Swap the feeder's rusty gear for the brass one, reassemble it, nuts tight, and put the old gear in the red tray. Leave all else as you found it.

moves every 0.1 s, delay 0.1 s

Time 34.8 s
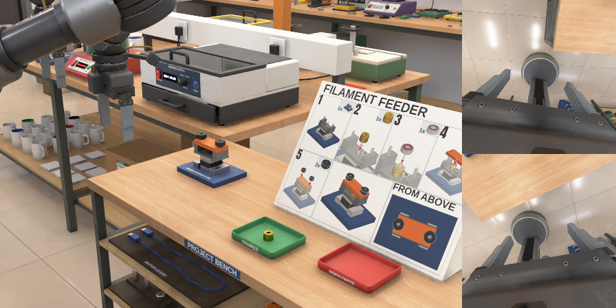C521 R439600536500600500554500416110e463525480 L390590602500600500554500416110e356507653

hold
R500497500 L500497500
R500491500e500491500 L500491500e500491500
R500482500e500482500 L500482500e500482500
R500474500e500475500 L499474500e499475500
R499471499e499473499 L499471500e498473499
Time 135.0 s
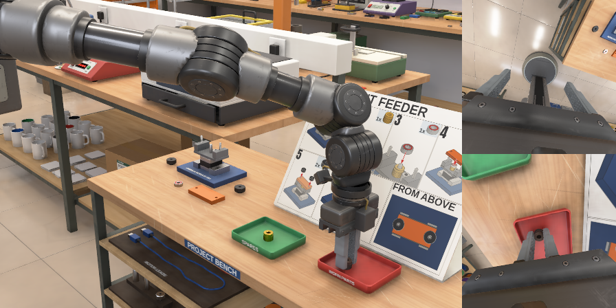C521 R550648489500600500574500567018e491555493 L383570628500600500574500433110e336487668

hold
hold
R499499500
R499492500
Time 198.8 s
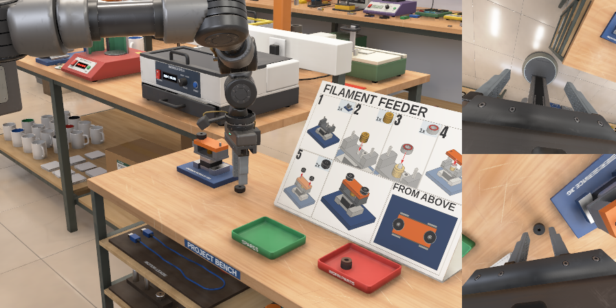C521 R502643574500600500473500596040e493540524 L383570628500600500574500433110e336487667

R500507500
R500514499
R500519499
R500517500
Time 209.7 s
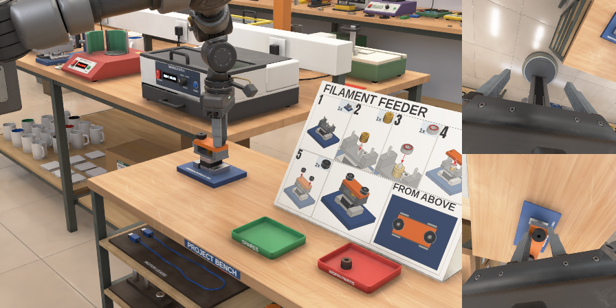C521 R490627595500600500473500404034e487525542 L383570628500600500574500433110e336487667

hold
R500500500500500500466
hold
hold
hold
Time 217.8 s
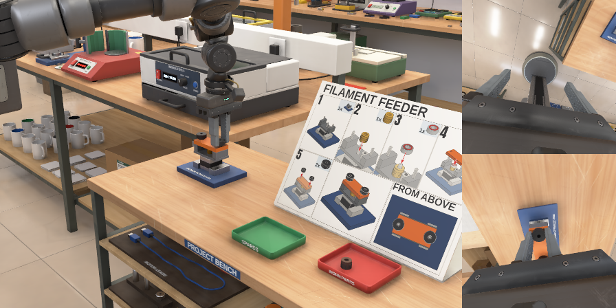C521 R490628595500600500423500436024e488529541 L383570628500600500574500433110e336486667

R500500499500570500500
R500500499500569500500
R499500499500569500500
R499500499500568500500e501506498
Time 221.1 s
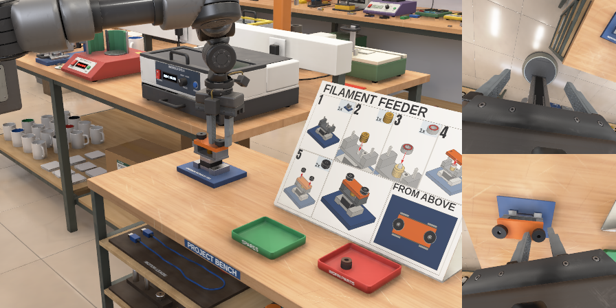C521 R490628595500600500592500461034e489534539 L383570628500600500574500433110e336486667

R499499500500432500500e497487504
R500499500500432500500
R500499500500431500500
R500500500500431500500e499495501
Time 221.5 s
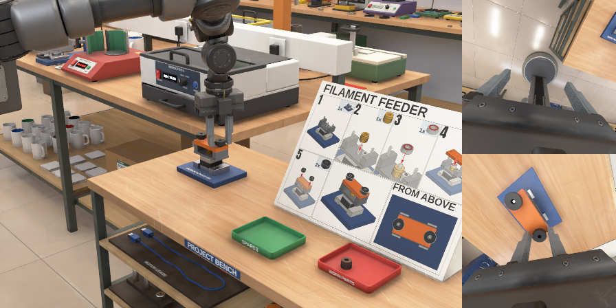C521 R490628595500600500583500556034e487528541 L383570628500600500574500433110e336486667

R500500500500432500500e501501498
R500500500500432500500
R500500500500431500500e501502498
R500500500500431500500
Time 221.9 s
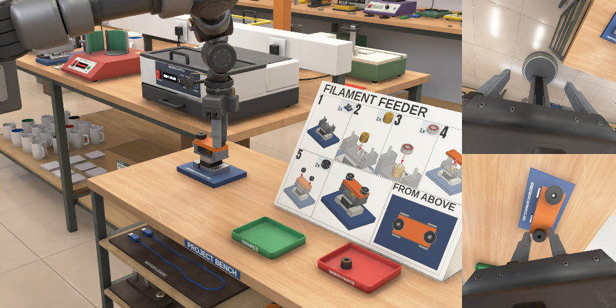C521 R490628595500600500520500598034e487528541 L383570628500600500574500433110e336486667

R500500499500431500500e501502498
R500500500500432500500
R500500500501431500500e501502498
R500500500501431500500
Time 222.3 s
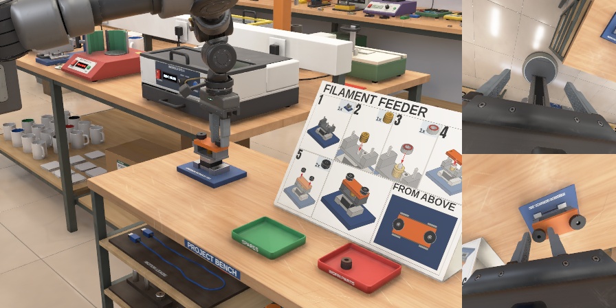C521 R490628595500600500428500569034e487528541 L383570628500600500574500433110e336486667

R500500500500431500500e501502498
R500500500500431500500
R500500500500431500500e500502501
R500499500500431500500
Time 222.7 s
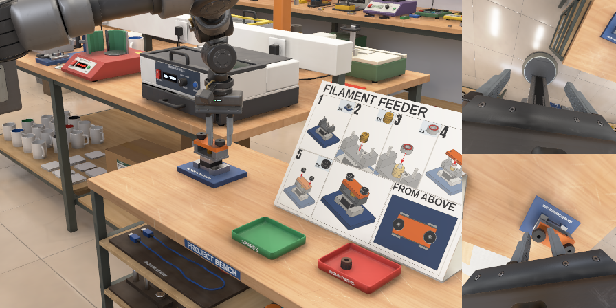C521 R490628595500600500400500498034e487528541 L383570628500600500574500433110e336486667

R500500500500432500500e501502498
R500500500500431500500
R500500500500436500500
R500499500500457500500
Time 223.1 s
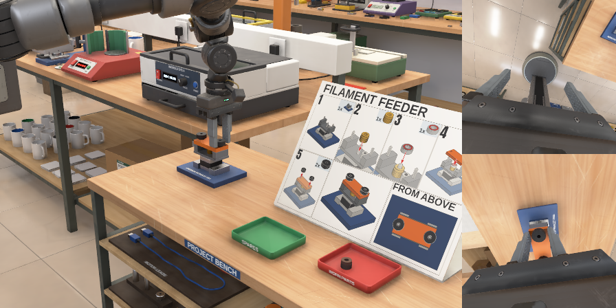C521 R490628595500600500448500415034e487527542 L383570628500600500574500433110e336486667

R499499500500480500500
hold
hold
hold
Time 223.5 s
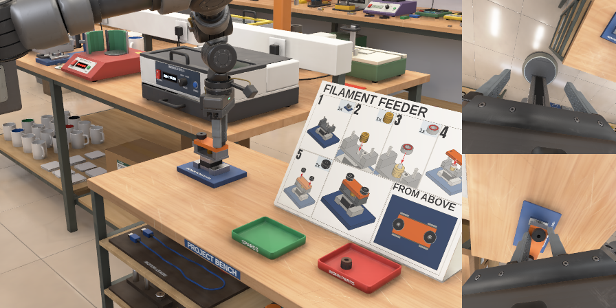C521 R490628595500600500474500404034e487526542 L383570628500600500574500433110e336486667

R500500500500500500466
hold
hold
hold
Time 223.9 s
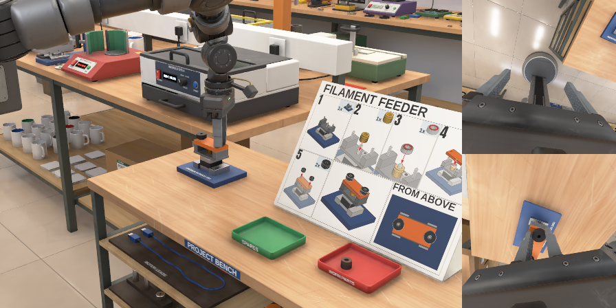C521 R490628595500600500474500404025e487526542 L383570628500600500574500433110e336486667

R500500500500513500500
R500500500500537500500
R500500500500558500500
R500500500500567500500
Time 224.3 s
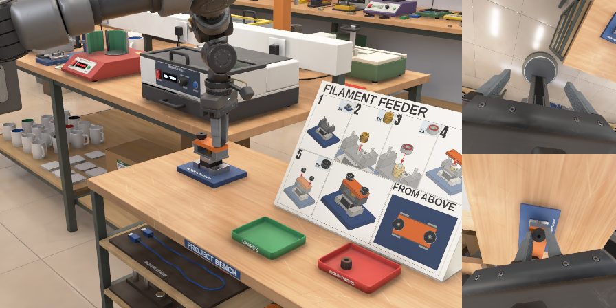C521 R490628595500600500448500415025e487527542 L383570628500600500574500433110e336486667

R500500500500568500500
R500500500500568500500
R499500500500569500500
R499500500500569500500
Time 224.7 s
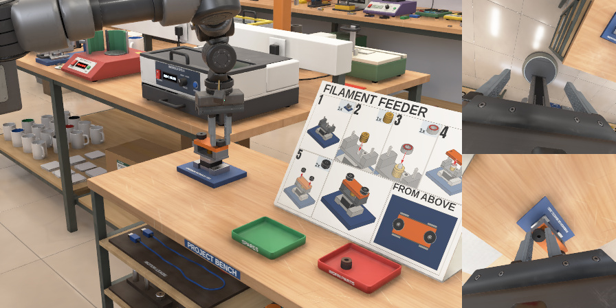C521 R490628595500600500400500498025e489533539 L383570628500600500574500433110e336486667

R499500500500569500500e502509497
R499500500500569500500e500501500
R499500500500568500500
R499500500500569500500e500499500
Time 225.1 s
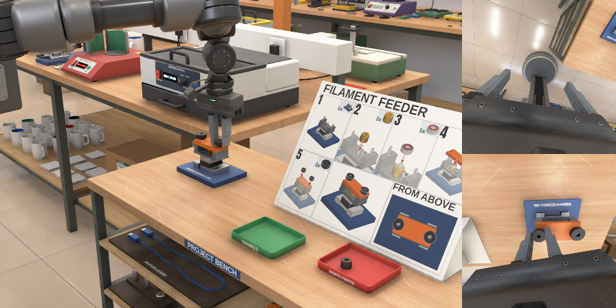C521 R490628595500600500436500577025e489536539 L383570628500600500574500433110e336487667

R499500500500568500500e500500500
R499500500500569500500e500498500
R499500500500569500500e500500500
R499500500500569500500
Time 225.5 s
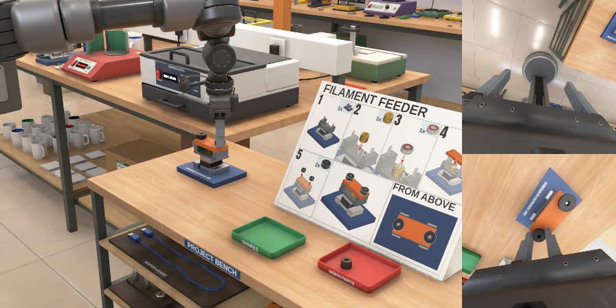C521 R490628595500600500508500600025e489535539 L383570628500600500574500433110e336486668

R499500500500568500500e500499500
R499500500500569500500
R499500500500569500500e500497500
R499500500500569500500e500500500
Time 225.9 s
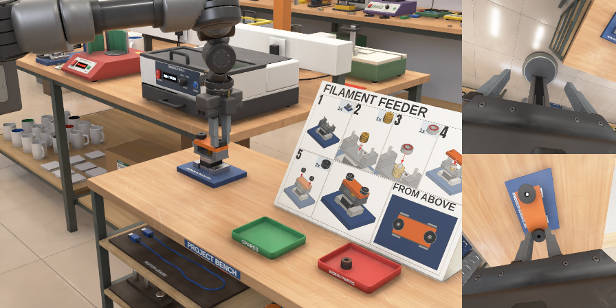C521 R490628595500600500582500557025e489536539 L383570628500600500574500433110e336486667

R499500500500569500500e500498500
R499500500500569500500e500501500
R499500500500569500500
R499501500500569500500e500502500
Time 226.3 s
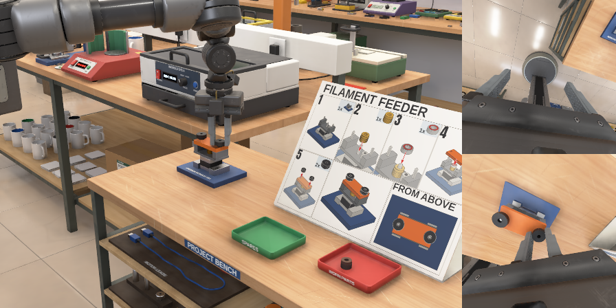C521 R490628595500600500596500472025e489536539 L383570628500600500574500433110e336487667

R500500500500556500500e500499500
R500500500500532500500
hold
hold
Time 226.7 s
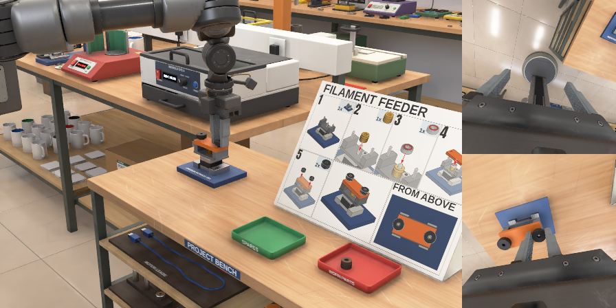C521 R490628595500600500562500422025e489536539 L383570628500600500574500433110e336486667

hold
R500500500500500500510
R500500500500500500509
hold
hold
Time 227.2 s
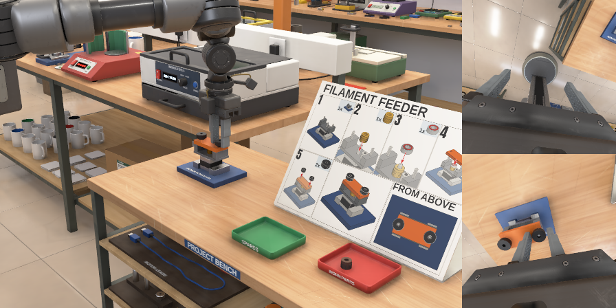C521 R490628595500600500562500421035e489536539 L383570628500600500574500433110e336486667

R500500500500486500500
R499500500500463500500
R499500500500442500500e498487503
R499500500500433500500
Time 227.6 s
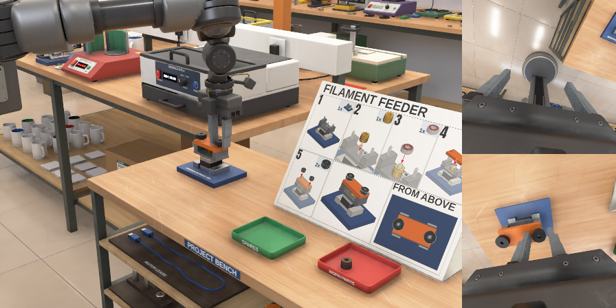C521 R490628595500600500575500434034e489536539 L383570628500600500574500433110e336486667

R500500500500431500500
R500499500500431500500
R500500499500432500500e497487504
R500500500500432500500
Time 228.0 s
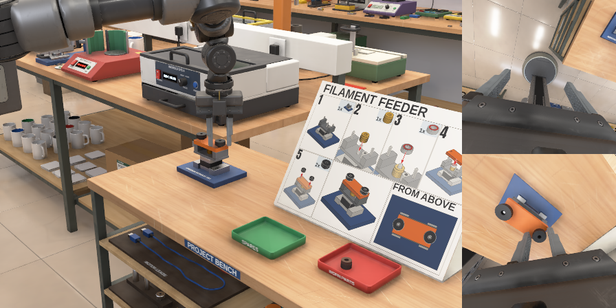C521 R490628595500600500599500516034e488531540 L383570628500600500574500433110e336486667

R500500500500431500500e499494501
R500499501500431500500
R500500499500432500500e501501498
R500500500500432500500
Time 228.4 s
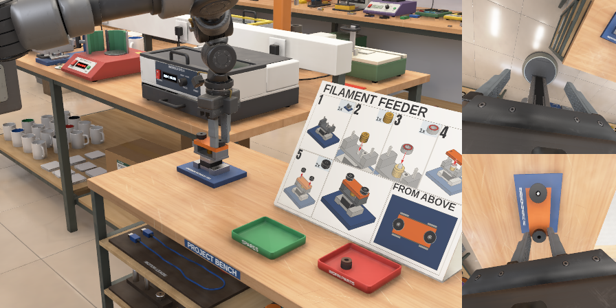C521 R490628595500600500550500587034e487528541 L383570628500600500574500433110e336486667

R500500499500432500500e501502498
R500500500500432500500
R500500500500432500500e501502498
R500500500501431500500
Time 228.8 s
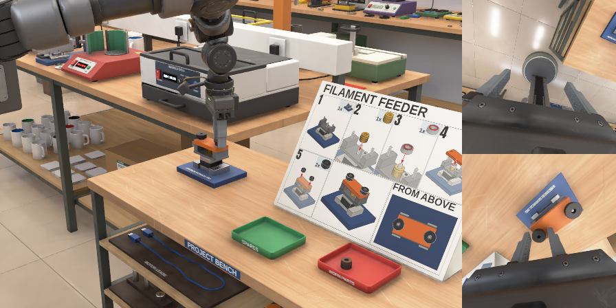C521 R490628595500600500465500594034e487528541 L383570628500600500574500433110e336486667

R500500500501431500500e501502498
R500500500500431500500
R499499500500431500500e500501500
R500499500500431500500e500500500
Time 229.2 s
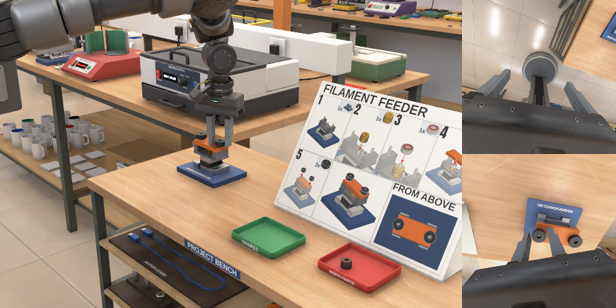C521 R490629595500600500402500520034e487527542 L383570628500600500574500433110e336486667

R500500500500432500500e501502498
R500500500500431500500e500500500
R500500500500432500500e500499500
R500500500500431500500
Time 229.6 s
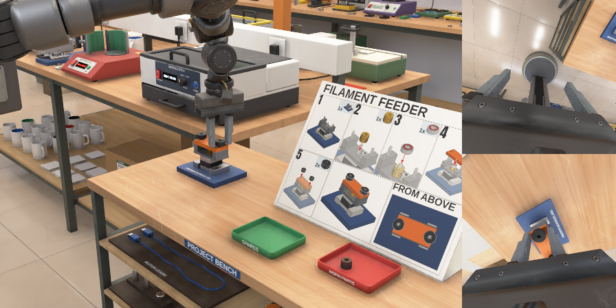C521 R490628595500600500416500445034e487528542 L383570628500600500574500433110e336486667

R500500500500445500500
R499500500500468500500
hold
hold
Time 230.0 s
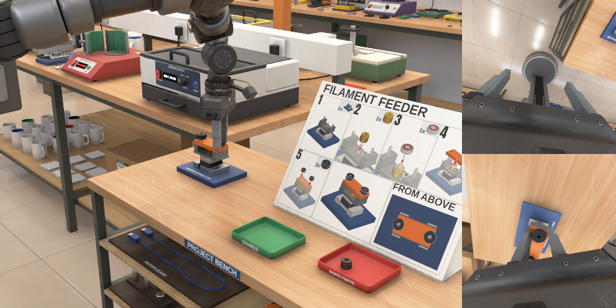C521 R490628595500600500473500404034e487526542 L383570628500600500574500433110e336486667

hold
R500500500500500500466
hold
hold
hold
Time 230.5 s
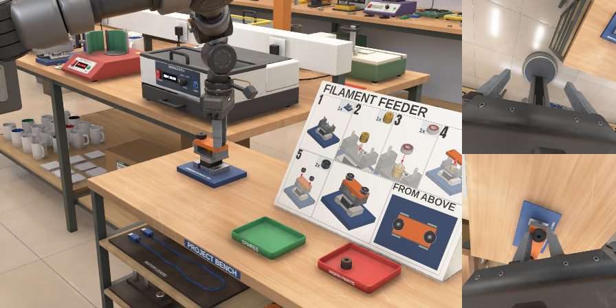C521 R490628595500600500474500404025e487526542 L383570628500600500574500433110e336486667

hold
hold
R500500500500513500500
R500500500500534500500
R500500500500553500500
